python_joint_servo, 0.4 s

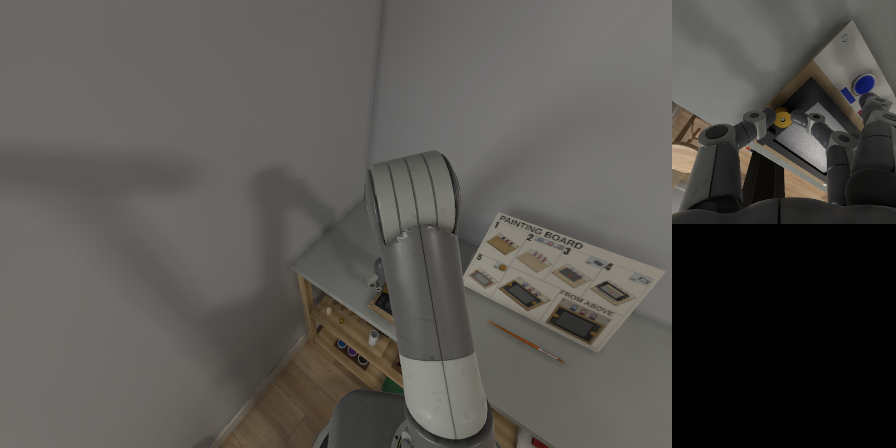R joints -31 32 -29 119 15 39 54, 523 40 46, 1 -2 -100, 19 -98 3, 18, tips 0 -23 174, 30 104 172, 0 19 176, -30 110 169. Torso joints 732. Base. Camera 23 166 807, 73 9 -68, 12 -99 0
arm.servo_j([-0.534, 0.564, -0.504, 2.083, 0.258, 0.682, 0.936])
arm.gripper.move(0.018)
arm.move_thumb(0.000, -0.023, 0.174)
arm.move_index(0.030, 0.104, 0.172)
arm.move_middle(0.000, 0.019, 0.176)
arm.move_ring(-0.030, 0.110, 0.169)
torso.move(0.732)
base.move(0.000, 0.000, 0.000)

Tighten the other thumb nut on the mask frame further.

arm.servo_j([-0.685, 0.628, -0.692, 2.074, 0.410, 0.772, 1.481])
arm.gripper.move(0.001)
arm.move_thumb(0.000, -0.003, 0.166)
arm.move_index(0.030, 0.097, 0.175)
arm.move_middle(0.000, -0.010, 0.163)
arm.move_ring(-0.030, 0.102, 0.174)
